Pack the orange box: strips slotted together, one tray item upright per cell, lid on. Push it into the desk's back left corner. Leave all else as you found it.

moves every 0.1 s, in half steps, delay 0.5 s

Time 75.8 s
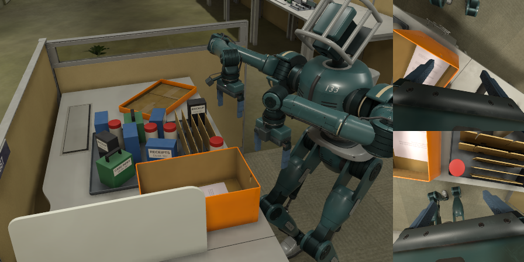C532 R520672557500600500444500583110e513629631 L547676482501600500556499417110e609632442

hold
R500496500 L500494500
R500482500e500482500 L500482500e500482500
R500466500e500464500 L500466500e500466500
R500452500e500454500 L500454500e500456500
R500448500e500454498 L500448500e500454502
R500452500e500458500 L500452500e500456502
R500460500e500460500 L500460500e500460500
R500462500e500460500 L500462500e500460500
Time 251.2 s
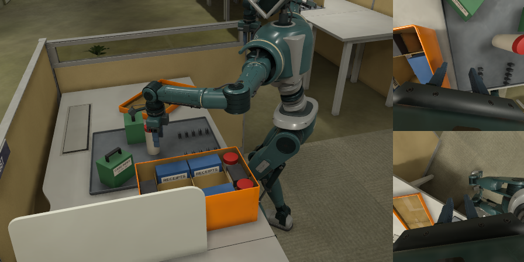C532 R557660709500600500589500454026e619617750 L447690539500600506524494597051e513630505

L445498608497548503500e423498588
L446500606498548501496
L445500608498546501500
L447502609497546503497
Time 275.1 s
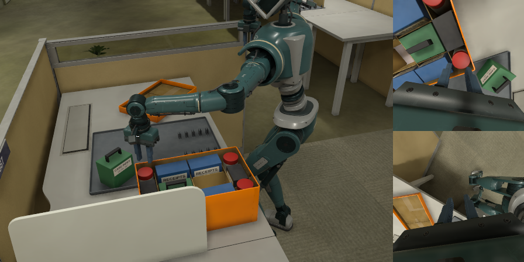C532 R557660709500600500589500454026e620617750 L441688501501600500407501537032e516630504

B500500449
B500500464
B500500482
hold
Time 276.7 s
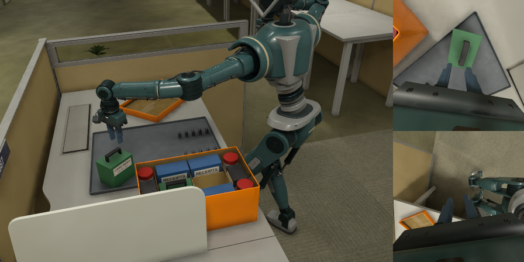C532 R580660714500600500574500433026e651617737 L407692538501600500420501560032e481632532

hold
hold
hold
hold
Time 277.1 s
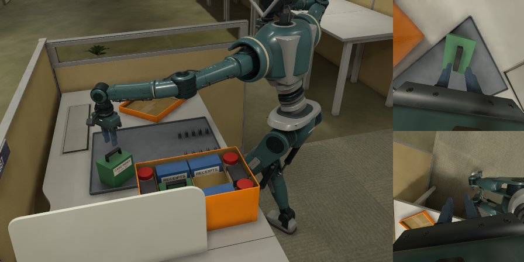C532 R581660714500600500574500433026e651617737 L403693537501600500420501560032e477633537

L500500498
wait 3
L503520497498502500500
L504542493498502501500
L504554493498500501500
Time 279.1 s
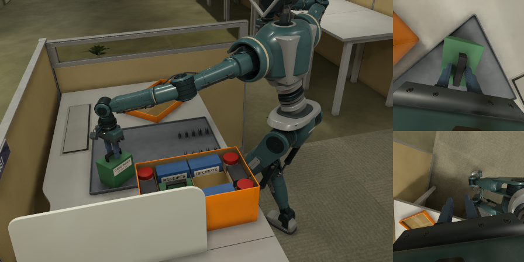C532 R581660714500600500574500433026e651617737 L404707536500600498420501560028e477635538

hold
L500500500500500500494
hold
hold
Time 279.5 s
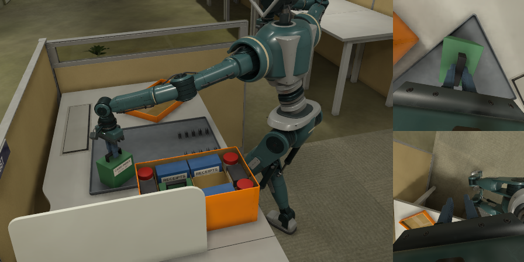C532 R581660714500600500574500433026e651617737 L404707536500600498420501560015e477635538

L500466500
L500430500
L500408500
L502400500
L503398505500504500500
L503402511500506500500
L507406520500512500500
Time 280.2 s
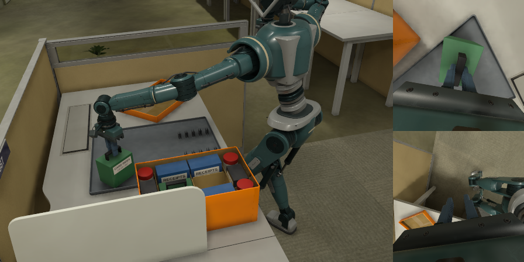C532 R580660714500600500574500433026e651617737 L403702536500600498420502560015e477635537

L512410534502520500500
L518418552502532500500
L525428568500544502500
L531446584500556502500
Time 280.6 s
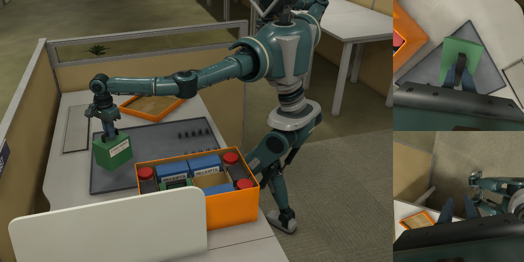C532 R581660714500600500574500433026e651617737 L404679537501600498421502562015e478631536

L535464593500564500500
L537482595500568500500
L537494595500568500500
L537498595500566500500
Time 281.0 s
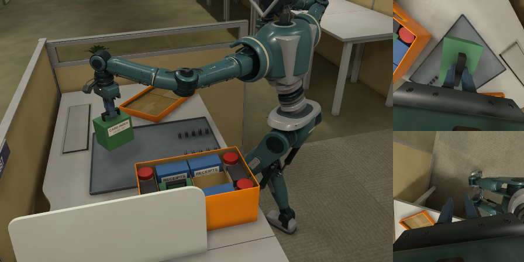C532 R581660714500600500574500433026e651617737 L407663545500600498434501575015e478629536

L535500595500566500500
Re498500500 L534500597500568500500e485492521
L536498597500568498500
L538498600500566500500
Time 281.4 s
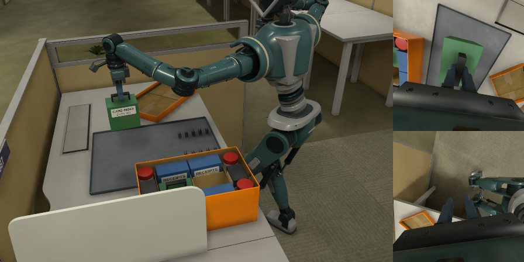C532 R581660714500600500574500433026e651617737 L415656567498600498482502598015e478629536

L537502595500562500500
L529510577500550500500
L520516554500534500500
L510512527500518500500
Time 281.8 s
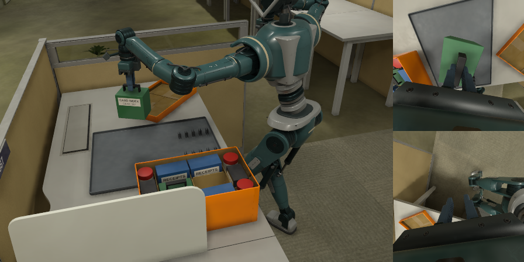C532 R581660714500600500574500433026e651617737 L423657588498600499532502595015e475628540

L504504509
hold
hold
hold
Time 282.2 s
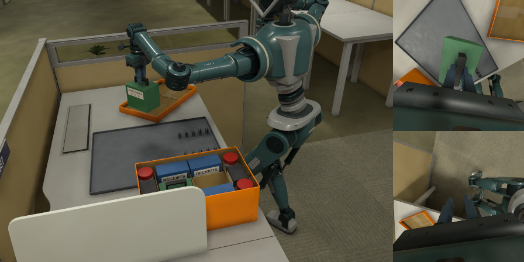C532 R581660714500600500574500433026e651617737 L429659604498600499565502576015e471628546

B500500505
B500500514
B500500525
B500500534
B500500543
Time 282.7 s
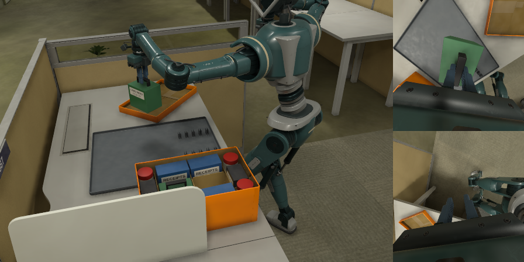C532 R581660714500600500574500433026e651617737 L430660606498600499567502574015e471628547

B500500552
B500500559
B500500565
B500500571
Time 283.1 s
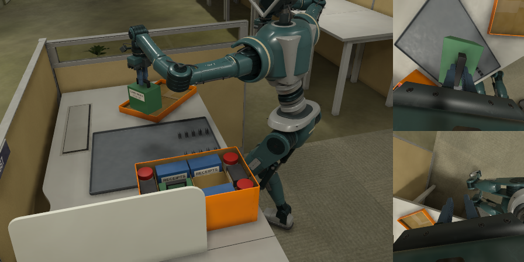C532 R576660714500600500577500437026e643617741 L431660597498600499563502578015e476628539

B500500576
B500500578
B500500580
B500500581
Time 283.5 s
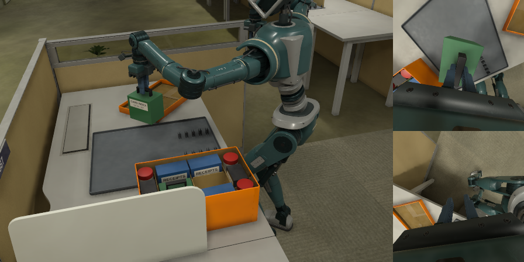C532 R560660711500600500587500450026e621617749 L436660573498600499550502587015e491628521

B500500580
B500500577
B500500574
B500500570
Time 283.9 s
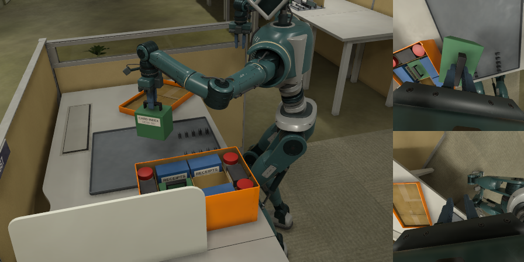C532 R540660702500600500596500471026e589617754 L451660539498600499528502596015e517628502

B500500564
B500500557
B500500550
B500500541
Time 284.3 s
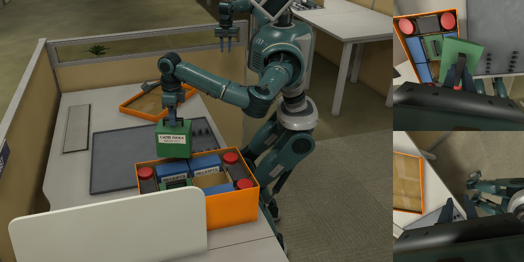C532 R522660689500600500600500495026e557617751 L474660509499600498505502600015e546628489

B500500532
B500500522
B500500512
hold
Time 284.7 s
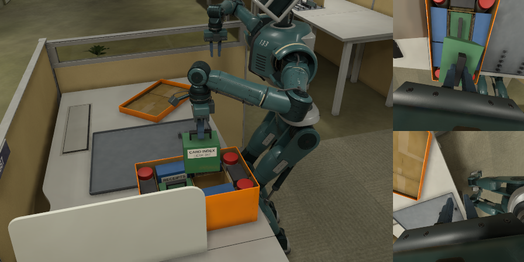C532 R511660677500600500599500512026e539617745 L494660492499600498488502599015e565628485

hold
hold
hold
L488508524
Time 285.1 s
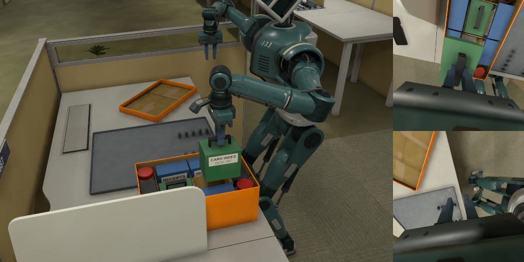C532 R505660669500600500597500522026e526617740 L508660483499600498477502597015e580628483

L475520545
L472522549
L478516540500498500500
L489508522
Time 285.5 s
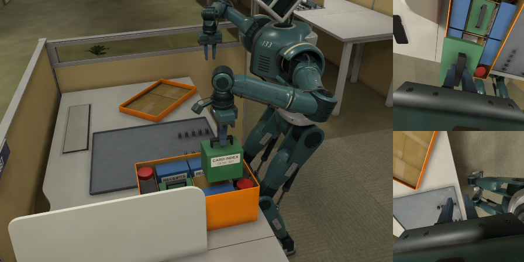C532 R505660669500600500597500523026e526617740 L508660483499600498477502597015e580628483

L494502509
hold
hold
hold
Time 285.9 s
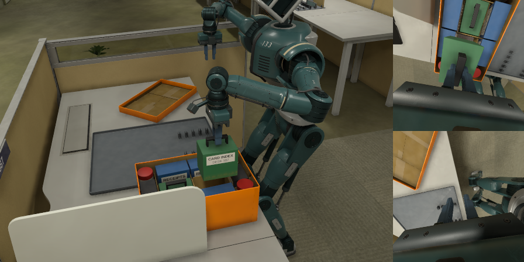C532 R505660669500600500597500523026e526617740 L503664491499600498477502597015e575629484

L492502506500502500500
L485508513
L487522511500502498500
L495538503
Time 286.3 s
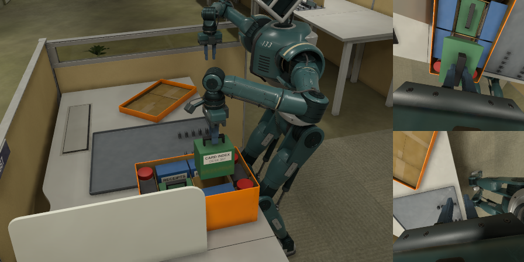C532 R505660668500600500597500523026e526617740 L502665493499600498476502597015e574629484

L500552500
L502556500
L500550500
L500542500
L502536500
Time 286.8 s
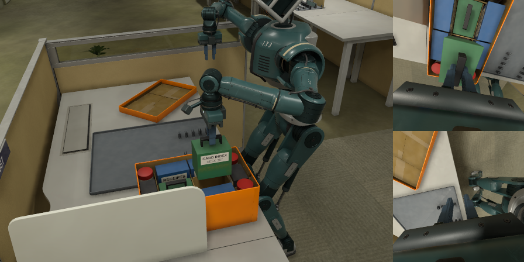C532 R505660669500600500597500523026e526617740 L500669495500600498478502597015e572631484

L502534500
L500540500
L500550500
L500556500
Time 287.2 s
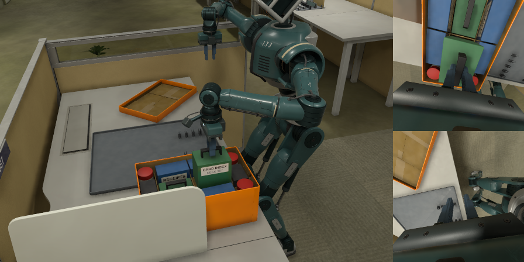C532 R505660668500600500597500523026e526617740 L500681495500600498478502597015e574633484

L500556500
L500548500
L500540500
L500528500
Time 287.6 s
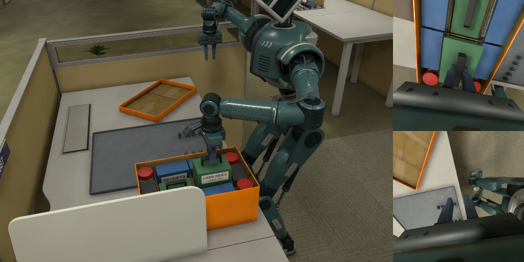C532 R505660668500600500597500523026e526617740 L500688495500600498478502597015e574635484

L501518502
L500508502
L500500500
hold
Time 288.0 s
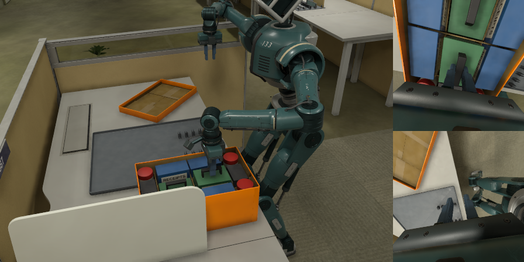C532 R505660668500600500597500523026e526617740 L500700495500600498478502597015e574638484

hold
hold
hold
L500500500500500500514
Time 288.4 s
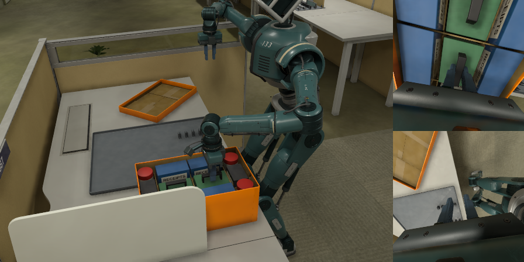C532 R505660668500600500597500523026e526617740 L500706495500600498478502597015e573640484

hold
hold
hold
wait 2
R476520513500512500500 L500468500e500482498
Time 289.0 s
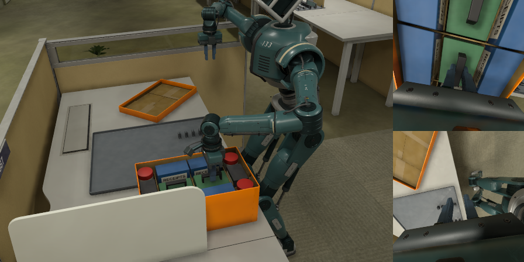C532 R505660669500600500597500523026e526617740 L500705495500600498478502597021e573640484

R448540527500524500500 L500432502e505476497
R429556538500534500500 L498406510504500501500e505474497
R418564542500538500500 L494406523510500500506e498480500
R412568542500542500500 L484434560528504505500
R411568544501542502500 L472470598546506507507
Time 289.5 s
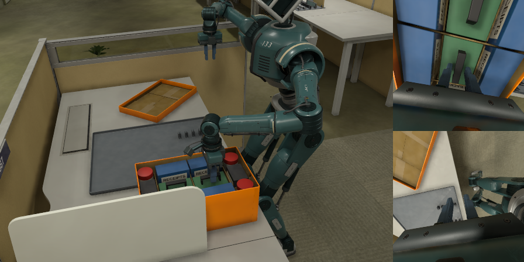C532 R504660669500600500598500522026e526618740 L500705495500600498478502597029e573638484

R411570544501542502500 L467490618554508507500
R413570545500542502500 L468496622558508508506
R415572543500540502500 L470490622562508509500
R423576539500536500500 L473480619564508509506
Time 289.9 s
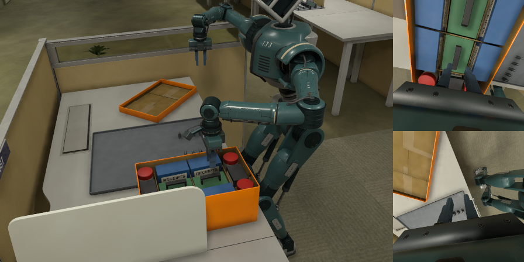C532 R491671676500600500600500500026e527622741 L499688497499600502478498597034e574634484

R442578527502528500500 L475466611564510509500
R461578517501518502500e472504481 L476456601562508509505
R480572507500508502500 L478450589560508508500e479528511
R491558502 L484450574555508509500e479524511
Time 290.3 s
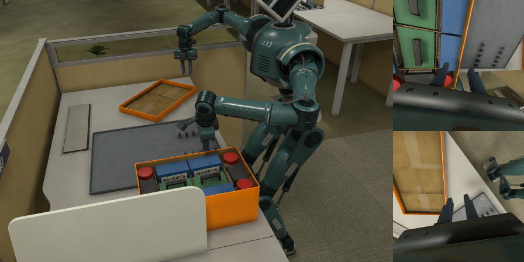C532 R470688686500600500594499465026e521624738 L492683524495590543485456589047e568638485

R500536500 L489458553544506506500e485526511
R500514500500500502500 L492468531530502503500e490520508
L496484516516502502500
L499496506506500501503
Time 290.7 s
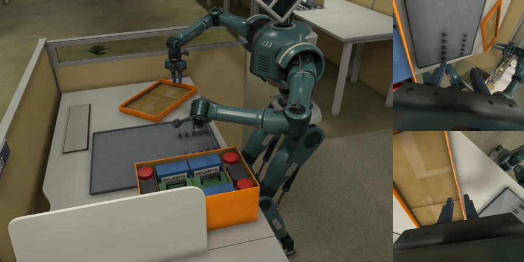C532 R459703692501600500586499449026e516626735 L488677545494565576492424565058e564643487

L500500500
hold
hold
L500500500
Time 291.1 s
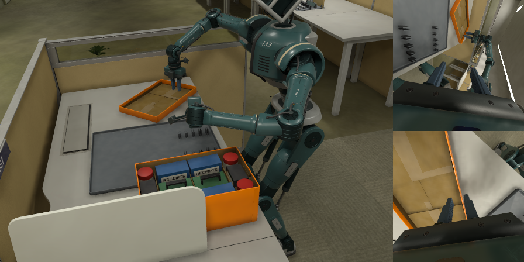C532 R459712692500600500586500448026e514627733 L485667557495535593498406535058e560649489

hold
hold
R502518499
R505538497
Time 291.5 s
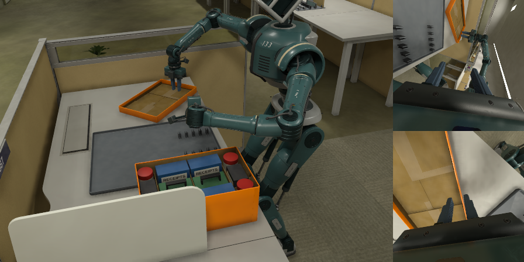C532 R458711692500600500586500448026e514627733 L485667557495534594499406534061e561649489

R504550499
R502550500
R502554500
R502558499498500501500e490530489
R500552500e492530492
R500542500
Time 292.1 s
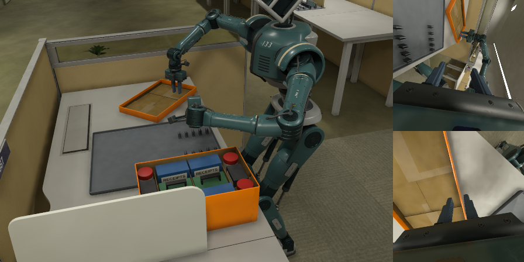C532 R459718692500600500586500448026e512629732 L485667557495534594499406534061e561649489

R498528500
R500518500
R500510500
hold
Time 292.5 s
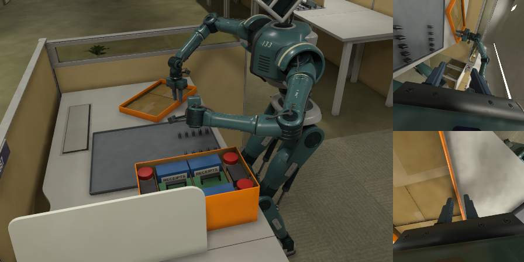C532 R460729692500600499586500448026e510633730 L485667557495534594499406534061e561649489

hold
R500498500500500500474
hold
hold
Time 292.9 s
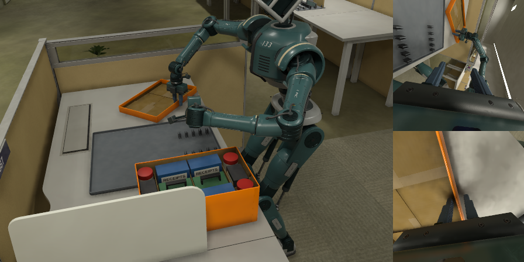C532 R459735692500600499586500448026e508636729 L485667557495534594499406534061e561649489

hold
hold
hold
hold
hold
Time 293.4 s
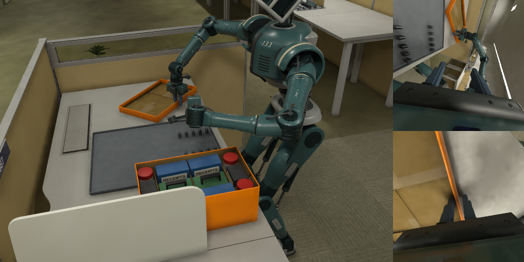C532 R459734692500600499586500448011e508636729 L485667557495534594499406534061e561649489

R500472500
R500442500
R497426495500498502500
R496424485498494501500
R490424463493486504500
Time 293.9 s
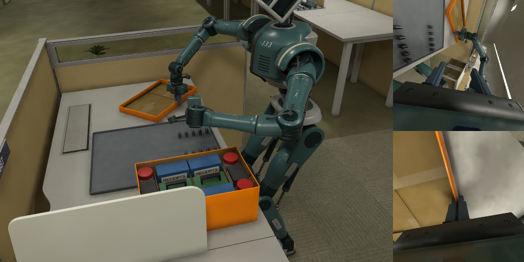C532 R459734692500600499586500448003e508636729 L485667557495534594499406534061e561649489

R487424441486478507500
R485422418480468507500
R486418398471462508500e485480486
R491422383463462508500e481484483
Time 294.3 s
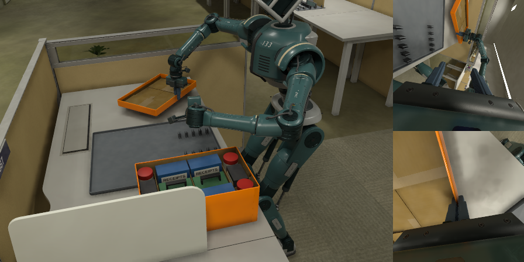C532 R459720690499600498587499450003e512632732 L485667557495534594499406534061e561649489

R499426376457464508500e485490486
R507430376451466507500
R514430376446466503500
R525430379440468500500
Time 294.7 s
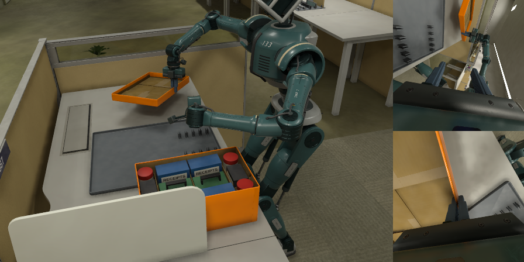C532 R456703673497598482596498471003e511628731 L485667557495534594499406534061e561649489

R534426383435468497500
R543428397432468492500
R548434411433470486500
R551440432432472482500
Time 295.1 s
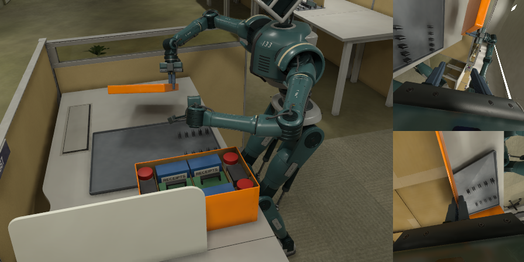C532 R457688646503586448600496499003e507628728 L485667557495534594499406534061e561649489

R551442451433474480500e492554482
R544444470434476476500e493558478
R535444482434478474500e494562474
R524448495433482469500e497566470
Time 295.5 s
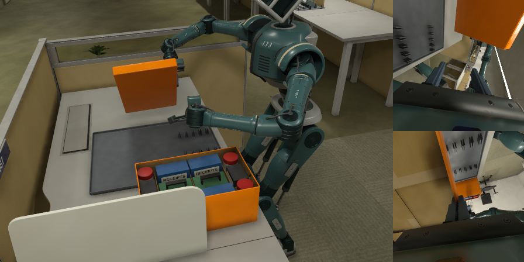C532 R466672624523551417597496525003e504636724 L485667557495534594499406534061e561649489

R511450505434484468500e498566465 L498500501502500500500
R497456514436488466500e500568459 L488502505511492505500
R483462519437492464500e501566455 L477506509523482508500
R471468526435494462500e504566450 L468508513535474510500
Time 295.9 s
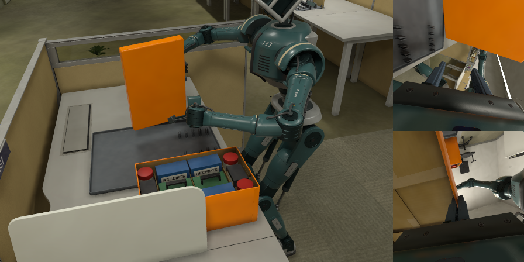C532 R475661616543507410590497542003e502645721 L485667557495534594499406534061e561649489

R464474530438496460500e505564444 L464506514540468514500
R457484535440498461500e510560443 L460508511542466514500
R454494536443500464500e510554441 L461508509542466514500
R460504531455500473500 L461508507542468514500
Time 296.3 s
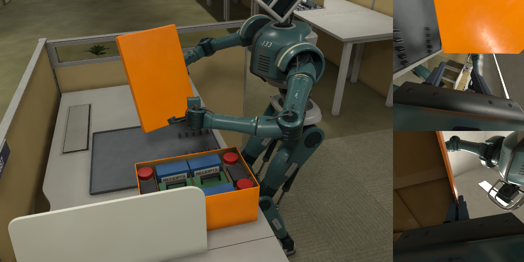C532 R475650619545448427585499553003e502663711 L482668559488526596500403526061e562651490

R472506522470498480500 L466508506538470513500
R485504513484498490500 L474508504529476509500
L483504504521484505500
R500498500498500501500 L489502502512492503500
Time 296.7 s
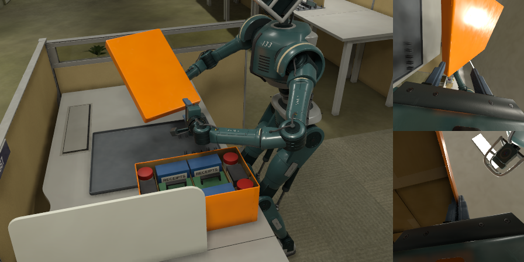C532 R466647626525411461584500554003e504676699 L474669561464494593507400496061e566663493

hold
hold
hold
L486492523
